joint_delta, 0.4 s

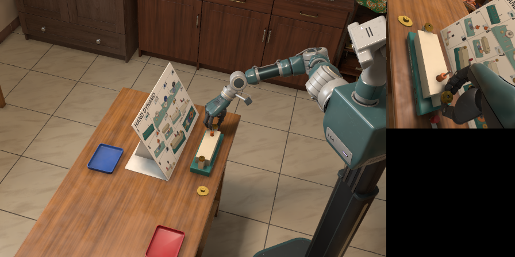R joints -58 48 41 100 88 -40 -42, 263 -511 89, 0 -1 -100, 99 16 0, 25, tips 15 27 124, 23 67 125, 6 67 126, -10 41 63, -21 38 57. Torso joints 806. Base. Camera 984 747 1481, -31 -64 -70, -92 39 6

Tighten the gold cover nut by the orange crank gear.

R504499500495513494480498t500501501i501498500m500497500r500500502l500501503 B500500500
